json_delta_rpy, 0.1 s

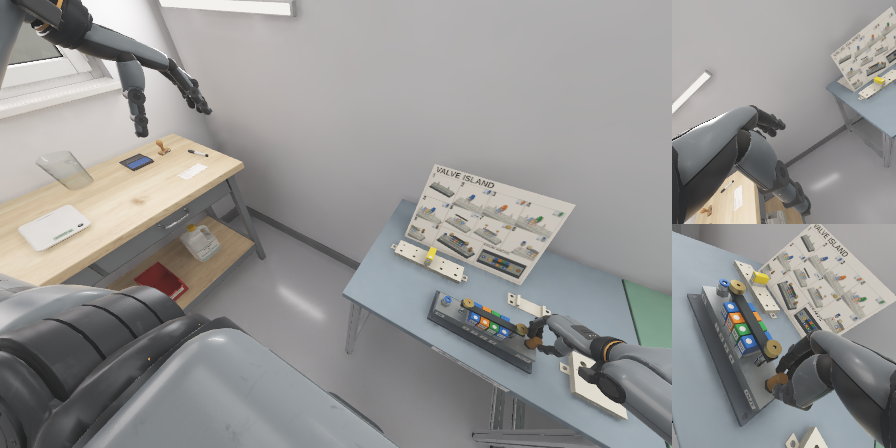R 535 -326 86, -1 0 -100, 87 49 -1, 12, tips 16 33 123, 25 63 125, 6 60 124, -13 40 64. L 331 509 552, 0 0 -100, -100 0 0, 96, tips 17 13 122, 29 -106 123, 6 -107 125, -18 -107 121. Base. Camera 120 41 720, 58 35 -74, 51 -86 0

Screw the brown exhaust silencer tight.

{"right": {"position": {"x": -0.5, "y": -0.7, "z": -0.6}, "rotation": {"roll": -0.2, "pitch": -0.1, "yaw": -7.0}, "grip": 0.00}}
